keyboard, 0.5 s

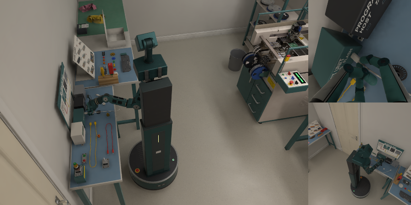R -605 1704 1376, -53 84 -9, 83 54 14, 16, tips 0 30 107, 8 5 147, -9 5 147. Base. Camera 2606, -1 75 66, 100 1 0

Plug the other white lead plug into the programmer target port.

> z22 thumb 0 0 1 index 16 9 7 middle -16 9 8
